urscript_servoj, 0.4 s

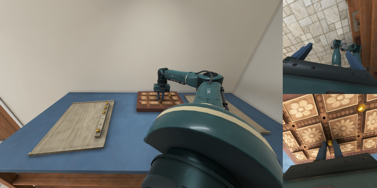R joints 61 95 -70 68 -84 83 30, 302 -693 59, 0 0 -100, -84 -54 -1, 22. L joints 89 77 -74 137 101 -101 61, 300 280 148, 1 1 -100, 0 -100 -1, 110. Torso joints 298. Base. Head -57 30. Camera 78 -76 472, 47 -73 -50, -84 -54 0
servoj([1.0619, 1.6587, -1.2196, 1.1813, -1.4660, 1.4404, 0.5295]) # right
rq_move(205) # right
servoj([1.5570, 1.3432, -1.2905, 2.3928, 1.7553, -1.7550, 1.0656]) # left
rq_move(0) # left
set_torso([0.298])
set_base([0.000, 0.000, 0.0000])
set_head([-0.9986, 0.5215])

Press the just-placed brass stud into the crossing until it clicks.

servoj([1.0703, 1.6613, -1.1999, 1.1840, -1.4806, 1.4690, 0.5325]) # right
rq_move(182) # right
set_head([-0.9957, 0.5203])
